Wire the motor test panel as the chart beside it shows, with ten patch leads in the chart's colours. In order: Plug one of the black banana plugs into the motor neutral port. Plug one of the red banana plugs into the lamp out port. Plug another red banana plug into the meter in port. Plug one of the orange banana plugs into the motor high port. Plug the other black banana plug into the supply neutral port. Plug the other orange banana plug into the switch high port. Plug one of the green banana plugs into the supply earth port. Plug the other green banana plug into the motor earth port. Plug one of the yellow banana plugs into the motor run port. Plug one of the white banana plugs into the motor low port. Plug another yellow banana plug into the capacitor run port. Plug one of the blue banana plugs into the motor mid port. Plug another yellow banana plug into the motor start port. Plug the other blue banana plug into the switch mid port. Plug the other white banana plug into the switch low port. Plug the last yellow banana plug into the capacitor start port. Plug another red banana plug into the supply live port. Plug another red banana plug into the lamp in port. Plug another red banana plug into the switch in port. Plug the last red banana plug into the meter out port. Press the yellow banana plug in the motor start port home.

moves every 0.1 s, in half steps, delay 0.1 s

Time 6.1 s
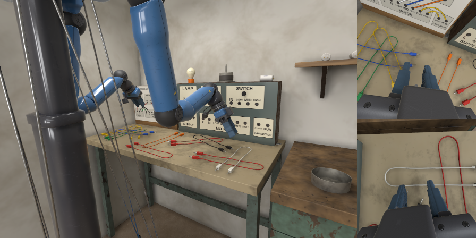C513 R560577469544586475451499413035e489538417 L441549547528574561590500457026e381538452

R489506553492548487494
R489508553489548488500
R490512551489546488495
R492524544490538491500
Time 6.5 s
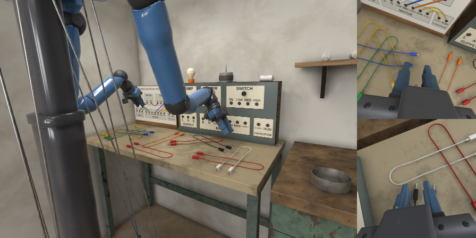C513 R558579481539579453423500436023e496532436 L440549547528574561591500457026e381538452

R493536534491530495500
R494536519494520498500
R496530505
R498518499
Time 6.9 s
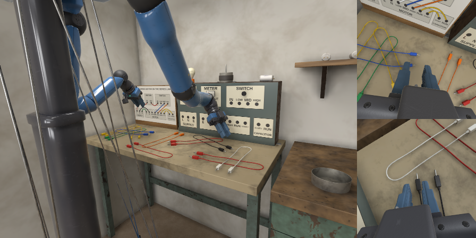C513 R556586488532574441412500452023e503521453 L441549547528574561590500457026e381538452

R499506497
hold
hold
R502512492
